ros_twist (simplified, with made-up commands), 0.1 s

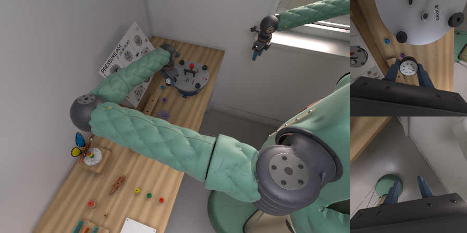R 588 -446 176, 0 1 -100, 13 -99 -1, 45. L 764 70 173, 0 0 -100, -100 -6 0, 44. Base. Camera 126 475 1073, 42 -28 -86, -61 -79 -4

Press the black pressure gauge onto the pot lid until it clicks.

right_twist: {linear: {x: -0.005, y: 0.003, z: 0.005}, angular: {x: 0.00, y: 0.00, z: 0.00}}
right_gripper: {position: 0.045}
left_twist: {linear: {x: -0.016, y: -0.270, z: -0.002}, angular: {x: 0.00, y: 0.00, z: 0.00}}
left_gripper: {position: 0.034}
cmd_vel: {linear: {x: 0.000, y: 0.000}, angular: {z: 0.00}}
